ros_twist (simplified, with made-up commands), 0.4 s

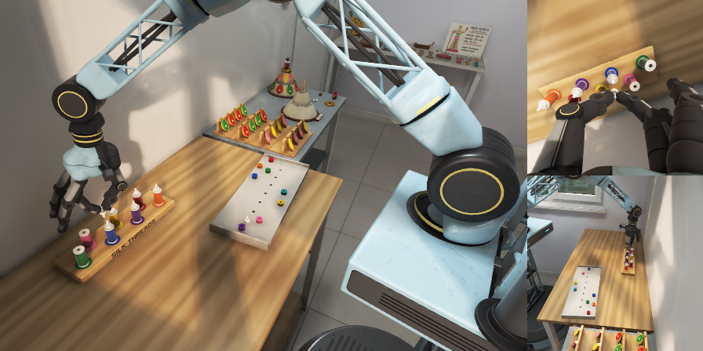R 766 325 139, 1 7 -100, 25 96 7, 0, tips 0 -13 175, 30 94 177, 0 10 178, -30 96 176. Camera 94 637 713, 44 -69 -58, -81 -58 6

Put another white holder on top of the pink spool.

twist: {linear: {x: 0.037, y: 0.111, z: -0.048}, angular: {x: 0.00, y: 0.00, z: 0.00}}
gripper: {position: 0.000}
thumb: {thumb_x: 0.000, thumb_y: 0.000, thumb_z: 0.000}
index: {index_x: 0.000, index_y: 0.000, index_z: 0.000}
middle: {middle_x: 0.000, middle_y: 0.000, middle_z: 0.000}
ring: {ring_x: 0.000, ring_y: 0.000, ring_z: 0.000}
